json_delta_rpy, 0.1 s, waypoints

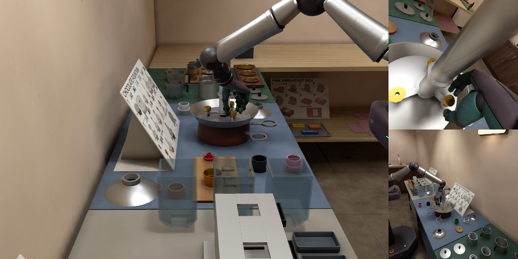R 515 -331 124, 0 0 -100, -81 -59 0, 35, tips 14 22 124, 24 72 125, 6 71 125, -10 41 62, -22 40 56. Base. Camera 657 1063 642, 0 -92 -39, -100 1 -1

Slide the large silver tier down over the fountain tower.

{"arm": {"position": {"x": -9.8, "y": 14.9, "z": 27.2}, "rotation": {"roll": 0.0, "pitch": 0.0, "yaw": 0.3}, "thumb": {"thumb_x": 0.1, "thumb_y": 0.1, "thumb_z": 0.0}, "index": {"index_x": 0.0, "index_y": -0.5, "index_z": 0.0}, "middle": {"middle_x": 0.0, "middle_y": 1.1, "middle_z": 0.0}, "ring": {"ring_x": 0.0, "ring_y": -0.3, "ring_z": 1.8}, "little": {"little_x": 0.3, "little_y": -0.2, "little_z": 2.7}}}
